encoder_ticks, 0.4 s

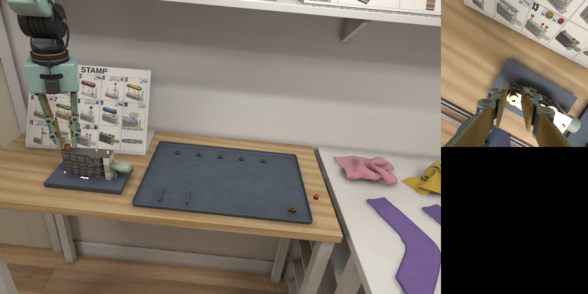R joints -6 28 112 0 39 165, 707 77 130, 0 0 -100, 37 -93 0, 29. Torso joints 23. Base. Camera -104 -395 644, 86 1 -52, 6 -100 8
1975,2369,3326,2050,2495,3922,29,23,0,0,2048

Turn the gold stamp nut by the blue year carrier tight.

1974,2366,3331,2051,2494,3634,26,23,0,0,2048
